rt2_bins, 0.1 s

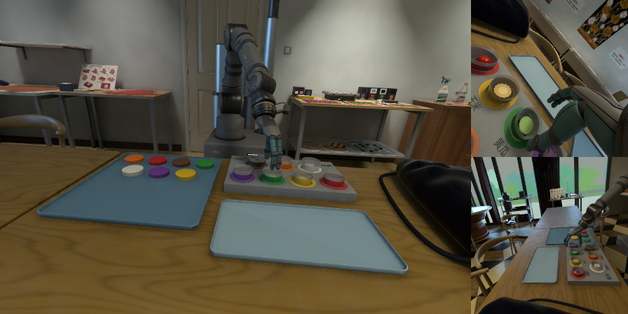R 521 157 84, 7 2 -100, 98 19 7, 70, tips 13 -2 104, 20 81 105, 6 80 105. Base. Camera 1076 102 299, -93 -6 -36, -9 100 4

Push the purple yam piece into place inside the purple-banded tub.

0 130 125 129 130 123 140 34 128 128 128 128 128 128 128 128 128 128 128 128
